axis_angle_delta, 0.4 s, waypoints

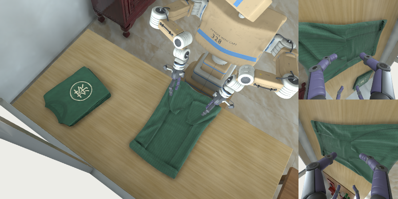R 512 -105 933, 49 21 -84, -86 0 -50, 59, tips 0 -38 146, 0 37 146. L 513 106 933, 49 -21 -85, 86 0 50, 59, tips 0 38 146, 0 -37 147. Base. Camera 1062 91 2117, -33 -22 -92, -57 82 1

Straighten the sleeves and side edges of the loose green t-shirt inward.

right position: 0.2 0.0 -0.1; rotation: -0.25 0.95 -0.19 0.1; gripper: 5.9; thumb: 0.0 0.0 0.0; index: 0.0 0.0 0.0
left position: 0.1 0.0 -0.1; rotation: -0.01 1.00 -0.01 0.1; gripper: 5.9; thumb: 0.0 0.0 0.0; index: 0.0 0.0 0.0
base: -4.3 0.1 0.0
